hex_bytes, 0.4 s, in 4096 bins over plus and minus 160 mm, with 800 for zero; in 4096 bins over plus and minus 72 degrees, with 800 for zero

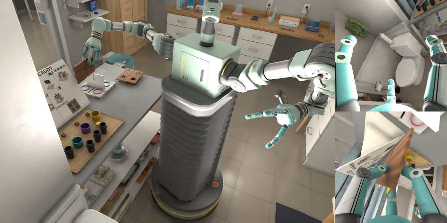R -439 667 1259, -24 76 -61, 93 0 -37, 1, tips 0 -11 146, 6 5 144, -4 5 145. L 382 576 652, -93 21 -31, -25 29 93, 142, tips 0 82 147, 71 -41 147, -71 -41 147. Base. Camera 897, 3 63 78, 100 -5 0

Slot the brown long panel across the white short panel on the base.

AB874D6557F87FD7F4E41800800800800800800800800800800800800800800800000800800800800800800800800800800800800
